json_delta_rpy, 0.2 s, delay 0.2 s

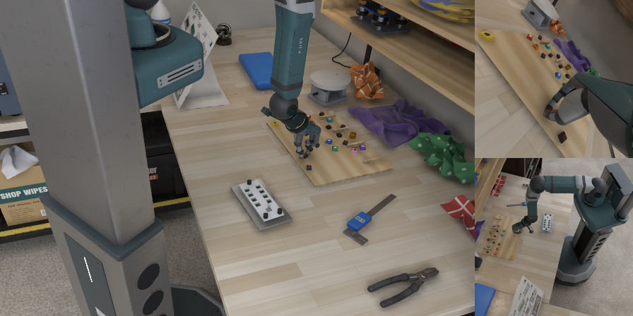R 516 -147 23, 0 -1 -100, 95 -32 0, 1, tips 15 35 124, 16 58 125, 7 43 71. Base. Camera -430 -616 761, 64 49 -59, 62 -79 2

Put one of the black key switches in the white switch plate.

{"arm": {"position": {"x": -7.6, "y": 1.0, "z": 15.1}, "grip": 0.00, "middle": {"middle_x": 0.0, "middle_y": 0.1, "middle_z": -2.1}}}
